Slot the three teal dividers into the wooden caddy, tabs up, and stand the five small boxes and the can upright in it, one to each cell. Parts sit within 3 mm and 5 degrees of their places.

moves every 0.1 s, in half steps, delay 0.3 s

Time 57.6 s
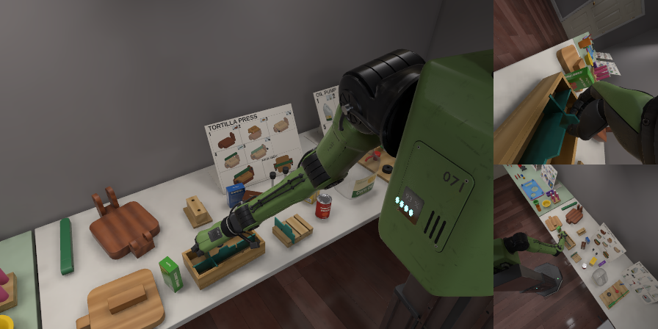C536 R458713427470585542413493451018t515530624i523563625m506563625r490540565e544620412

R477464509484542492500
R474470512481552492500
R480476515482556493500
R491482514485556493500
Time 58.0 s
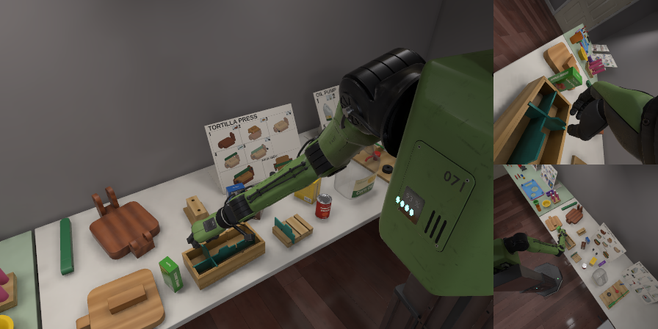C536 R456704428481590539405494468018t515530624i523563625m506563625r490540565e545616418

R503488513489558491500
R511488512492558491500
R520490511493558489500
R526490509495558491500
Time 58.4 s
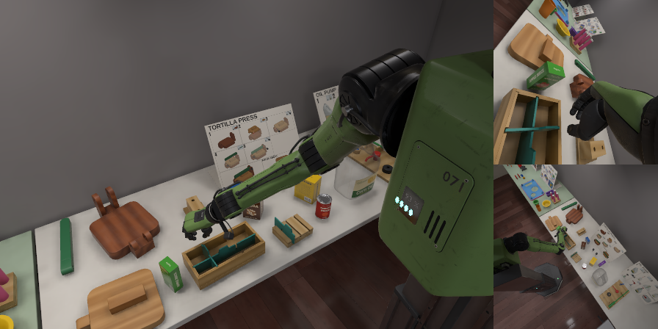C536 R455701431501595532400498509018t515530624i523563625m506563625r490540566e541616418

R535490508498560490500
R540490507500558490500
R546488507503558490500
R550484505506558489500
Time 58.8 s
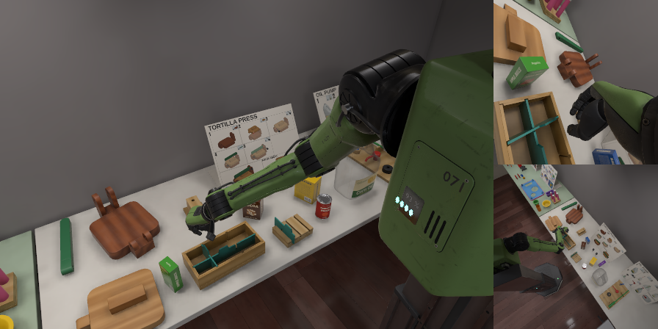C536 R461699432519595524413505550018t515530624i523563625m506563625r490540566e539617416

R556480502510558488500
R560476500512558489500
R559474497515556489500
R561472496517552488500
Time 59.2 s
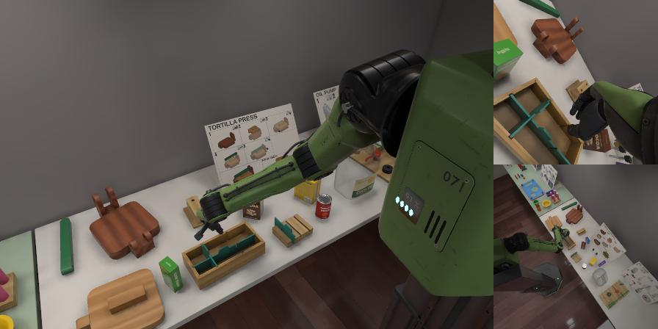C536 R472696433534592517442507581018t515530624i523563625m506563625r490540566e537618414

R555472493516546490500
R546474494515538491500
R534480494512528492500
R522486495508518494500
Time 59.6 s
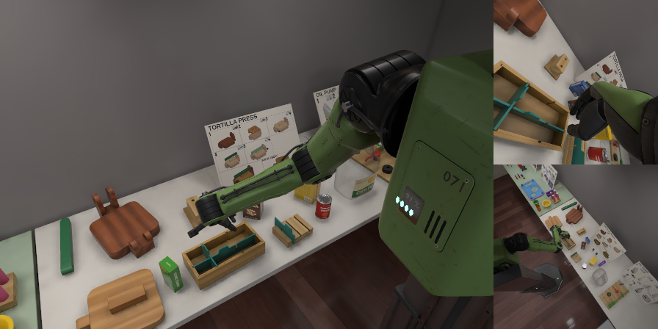C536 R484690431546588512476500597018t515530624i523563625m506563625r490540566e537619413

R513492497
R504496498501502498500
hold
R499500502
